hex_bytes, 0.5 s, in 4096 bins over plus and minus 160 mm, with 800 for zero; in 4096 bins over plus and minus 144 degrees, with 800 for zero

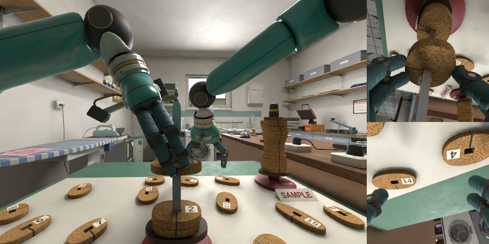R 80 137 452, 13 89 44, -93 -4 36, 95, tips 0 -57 145, 12 55 147, -12 55 146. L -18 61 222, 45 89 2, -20 8 98, 50, tips 0 37 145, 12 -32 146, -12 -29 147. Base. Head -1 0. Camera 234, 0 0 100, 100 0 0

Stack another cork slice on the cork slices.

8008008008008008003FF80080080080080080080080080095A83FABF800800800B80800800800800800800800800800800800800800800
